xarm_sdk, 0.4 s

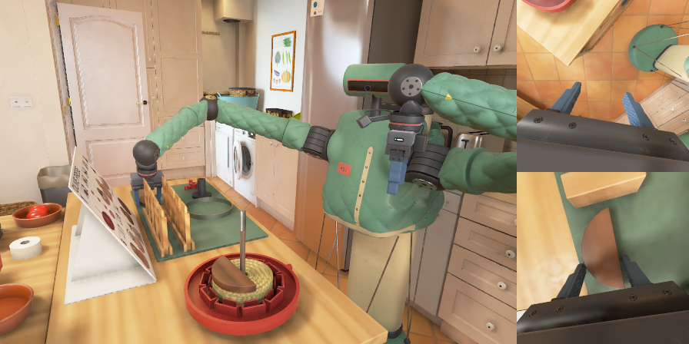R 776 -460 24, -5 -25 -97, -98 19 0, 66. L 492 340 261, 0 0 -100, -94 -34 0, 76. Base. Camera 1150 674 476, -60 -75 -28, -79 62 2
right.set_servo_cartesian([776.2, -459.6, 23.8, 179.9, -15.1, -100.7])
right.set_gripper_position(507)
left.set_servo_cartesian([492.5, 340.4, 261.3, 180.0, 0.1, -70.1])
left.set_gripper_position(585)
base.move(0.0, 0.0, 0.0)

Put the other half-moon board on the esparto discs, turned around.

right.set_servo_cartesian([776.0, -459.4, 31.0, 179.9, -15.1, -100.7])
right.set_gripper_position(420)
left.set_servo_cartesian([492.6, 340.5, 261.3, 180.0, 0.1, -70.1])
